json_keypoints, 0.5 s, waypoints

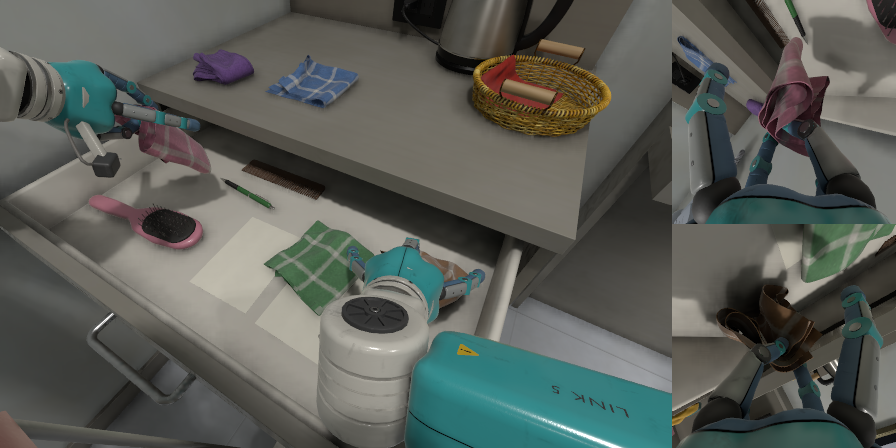R 387 79 77, 82 10 -57, 54 23 81, 0, tips 0 -2 125, 77 0 121, 0 11 127, -77 0 121. L 353 479 176, 76 17 -63, -61 -13 -78, 0, tips 0 2 124, 75 0 122, 0 -10 128, -83 0 119. Base. Head 31 49. Camera 143 41 411, 56 34 -75, 52 -85 0
{"right": {"points": [289.0, 67.0, 144.8, 381.6, 76.6, 68.5, 392.4, 81.2, 84.7], "thumb": [0.0, -2.4, 124.6], "index": [77.0, 0.0, 121.0], "middle": [0.0, 10.8, 126.6], "ring": [-77.2, 0.0, 120.9]}, "left": {"points": [262.2, 458.7, 251.5, 347.3, 478.1, 168.6, 359.6, 480.7, 184.2], "thumb": [0.0, 1.8, 123.9], "index": [75.5, 0.0, 121.7], "middle": [0.0, -9.7, 127.6], "ring": [-82.9, 0.0, 118.9]}, "base": [0.0, 0.0, 0.000], "head": [0.548, 0.849]}

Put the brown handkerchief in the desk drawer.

{"right": {"points": [282.9, 71.2, 135.0, 363.9, 80.0, 46.4, 377.1, 83.3, 61.0], "thumb": [0.0, 8.9, 118.6], "index": [77.1, 0.0, 121.0], "middle": [0.0, -7.2, 116.8], "ring": [-77.3, 0.0, 120.8]}, "left": {"points": [262.0, 458.5, 251.1, 347.2, 478.1, 168.3, 359.4, 480.7, 183.8], "thumb": [0.0, -14.5, 113.0], "index": [75.8, 0.0, 121.9], "middle": [0.0, 20.2, 108.1], "ring": [-85.3, 0.0, 116.9]}, "base": [0.1, 0.0, 0.000], "head": [0.546, 0.846]}
